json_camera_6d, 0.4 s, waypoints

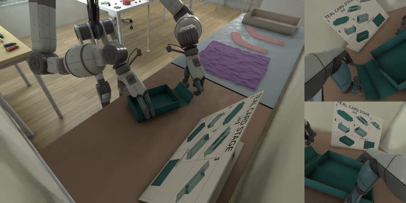R -34 12 775, 25 68 69, 39 58 -71, 119, tips 20 -23 146, 29 132 153, 5 129 154. L 195 -55 838, 0 75 67, -43 -60 67, 26, tips 25 -26 133, 25 -90 136, 8 -54 93. Base. Camera 596, 2 -71 -71
{"right": {"position": [-0.034, 0.012, 0.775], "rotation": [0.886, -0.447, 0.120, 0.391, 0.584, -0.711], "gripper": 0.119, "thumb": [0.020, -0.023, 0.146], "index": [0.029, 0.132, 0.153], "middle": [0.005, 0.129, 0.154]}, "left": {"position": [0.195, -0.055, 0.838], "rotation": [-0.903, 0.287, -0.320, -0.430, -0.601, 0.674], "gripper": 0.026, "thumb": [0.025, -0.026, 0.133], "index": [0.025, -0.090, 0.136], "middle": [0.008, -0.054, 0.093]}, "base": [0.000, 0.000, 0.000]}

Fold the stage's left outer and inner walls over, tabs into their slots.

{"right": {"position": [-0.033, 0.013, 0.778], "rotation": [0.889, -0.442, 0.118, 0.387, 0.591, -0.707], "gripper": 0.118, "thumb": [0.021, -0.021, 0.147], "index": [0.030, 0.125, 0.156], "middle": [0.005, 0.129, 0.154]}, "left": {"position": [0.182, -0.057, 0.826], "rotation": [-0.901, 0.290, -0.321, -0.433, -0.601, 0.672], "gripper": 0.026, "thumb": [0.028, -0.026, 0.134], "index": [0.025, -0.090, 0.136], "middle": [0.008, -0.054, 0.093]}, "base": [0.000, 0.000, 0.000]}
